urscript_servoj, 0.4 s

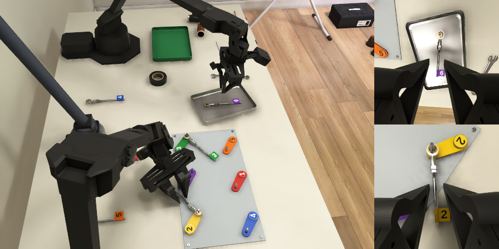R joints 68 16 118 -26 65 -45, 249 -219 15, 27 -39 -88, -80 -60 2, 22. L joints 43 37 61 5 85 43, 422 106 86, -11 -3 -99, -1 100 -3, 24. Camera 204 -652 801, 9 65 -75, 99 -12 1
servoj([1.1830, 0.2718, 2.0552, -0.4473, 1.1397, -0.7828]) # right
rq_move(169) # right
servoj([0.7501, 0.6443, 1.0707, 0.0958, 1.4854, 0.7484]) # left
rq_move(163) # left

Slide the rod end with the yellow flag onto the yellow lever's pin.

servoj([1.1806, 0.2444, 2.0432, -0.4391, 1.1809, -0.8115]) # right
rq_move(163) # right
servoj([0.7719, 0.6213, 1.1163, 0.1205, 1.4884, 0.7670]) # left
rq_move(164) # left
